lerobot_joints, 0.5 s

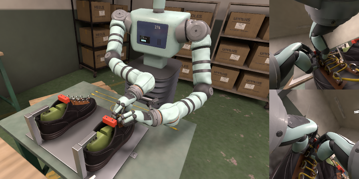R joints 64 -7 -57 60 0 -96 112, 593 117 117, 58 -12 -81, 80 -10 59, 0, tips 15 32 90, 16 44 91, 6 37 53. L joints 24 25 -16 86 -60 17 105, 599 134 116, 56 -69 -46, -62 3 -79, 0, tips 15 -31 89, 16 -50 92, 6 -36 58. Torso joints 243. Base. Camera 927 361 491, -76 -41 -50, -50 86 6
{"right_j1.pos": 63.6, "right_j2.pos": -7.3, "right_j3.pos": -57.3, "right_j4.pos": 60.4, "right_j5.pos": 0.4, "right_j6.pos": -96.1, "right_j7.pos": 111.6, "right_grip.pos": 0, "right_thumb_x.pos": 14.6, "right_thumb_y.pos": 32.3, "right_thumb_z.pos": 89.6, "right_index_x.pos": 15.8, "right_index_y.pos": 44.4, "right_index_z.pos": 91.4, "right_middle_x.pos": 5.7, "right_middle_y.pos": 37.4, "right_middle_z.pos": 52.8, "left_j1.pos": 23.7, "left_j2.pos": 25.0, "left_j3.pos": -16.0, "left_j4.pos": 86.0, "left_j5.pos": -60.1, "left_j6.pos": 17.2, "left_j7.pos": 105.4, "left_grip.pos": 0, "left_thumb_x.pos": 14.5, "left_thumb_y.pos": -31.2, "left_thumb_z.pos": 89.1, "left_index_x.pos": 15.9, "left_index_y.pos": -50.3, "left_index_z.pos": 92.4, "left_middle_x.pos": 5.7, "left_middle_y.pos": -36.4, "left_middle_z.pos": 57.9, "t1.pos": 243.1, "forward.pos": 0.0, "left.pos": 0.0, "turn_left.pos": 0.0}

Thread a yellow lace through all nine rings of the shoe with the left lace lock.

{"right_j1.pos": 63.3, "right_j2.pos": -3.1, "right_j3.pos": -59.7, "right_j4.pos": 66.8, "right_j5.pos": 4.7, "right_j6.pos": -99.9, "right_j7.pos": 113.0, "right_grip.pos": 0, "right_thumb_x.pos": 15.9, "right_thumb_y.pos": 43.2, "right_thumb_z.pos": 83.5, "right_index_x.pos": 18.4, "right_index_y.pos": 33.5, "right_index_z.pos": 84.1, "right_middle_x.pos": 5.7, "right_middle_y.pos": 37.5, "right_middle_z.pos": 52.7, "left_j1.pos": 22.0, "left_j2.pos": 28.3, "left_j3.pos": -16.3, "left_j4.pos": 89.7, "left_j5.pos": -59.6, "left_j6.pos": 15.8, "left_j7.pos": 108.3, "left_grip.pos": 5, "left_thumb_x.pos": 14.5, "left_thumb_y.pos": -27.7, "left_thumb_z.pos": 90.1, "left_index_x.pos": 14.9, "left_index_y.pos": -52.3, "left_index_z.pos": 91.4, "left_middle_x.pos": 5.7, "left_middle_y.pos": -36.4, "left_middle_z.pos": 60.9, "t1.pos": 243.0, "forward.pos": -0.1, "left.pos": 0.1, "turn_left.pos": 0.0}
